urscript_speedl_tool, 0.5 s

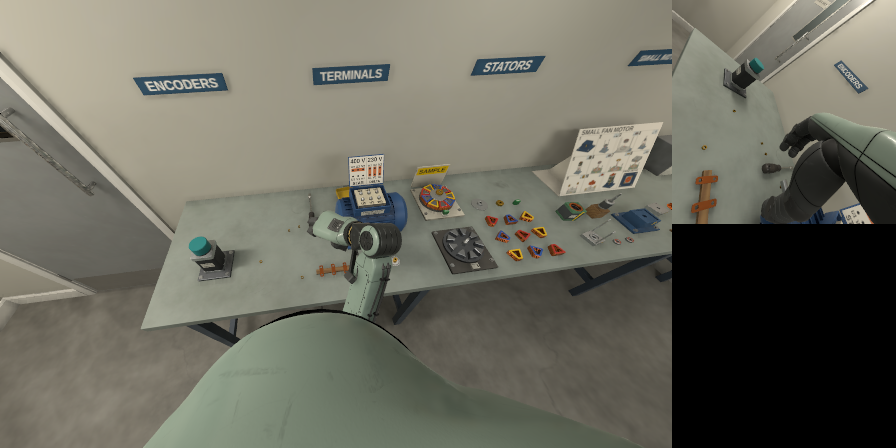R -21 589 396, 0 92 38, -85 -20 49, 78, tips 19 7 149, 30 105 150, 8 105 150, -14 48 80. Base. Camera 783, 0 79 61, 100 0 0

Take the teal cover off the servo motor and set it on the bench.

speedl(in_tool([0.138, 0.197, -0.026, -0.14, 0.25, 0.32]), a=5)
rq_move(82)
set_thumb([0.000, 0.000, 0.000])
set_index([0.000, 0.000, 0.000])
set_middle([0.000, 0.000, 0.000])
set_ring([0.000, 0.000, 0.000])
set_base([0.000, 0.000, 0.000])
